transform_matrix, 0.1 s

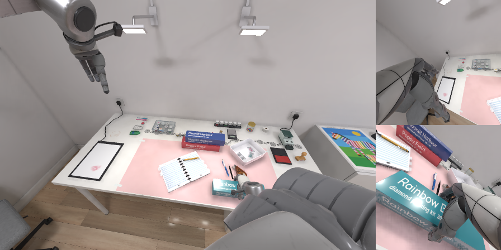R 253 -528 40, 0 0 -100, 70 -71 0, 86, tips 10 -1 133, 25 102 135, 6 102 136, -11 102 131. L 680 -103 670, 0 0 -100, -100 0 0, 104, tips 9 10 133, 25 -112 135, 6 -113 135, -11 -113 131. Camera 122 -55 876, 61 -46 -65, -60 -80 0
right matrix: 0.709 0.705 -0.001 0.253 0.705 -0.709 -0.001 -0.528 -0.002 0.000 -1.000 0.040; gripper: 0.086; thumb: 0.010 -0.001 0.133; index: 0.025 0.102 0.135; middle: 0.006 0.102 0.136; ring: -0.011 0.102 0.131
left matrix: 0.000 -1.000 -0.002 0.680 -1.000 0.000 0.002 -0.103 -0.002 0.002 -1.000 0.670; gripper: 0.104; thumb: 0.009 0.010 0.133; index: 0.025 -0.112 0.135; middle: 0.006 -0.113 0.135; ring: -0.011 -0.113 0.131

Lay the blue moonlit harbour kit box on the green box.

right matrix: 0.709 0.705 -0.001 0.253 0.705 -0.709 -0.001 -0.528 -0.002 0.000 -1.000 0.048; gripper: 0.093; thumb: 0.009 -0.005 0.133; index: 0.025 0.107 0.135; middle: 0.006 0.107 0.136; ring: -0.011 0.107 0.131
left matrix: 0.000 -1.000 -0.001 0.680 -1.000 0.000 0.001 -0.103 -0.001 0.001 -1.000 0.670
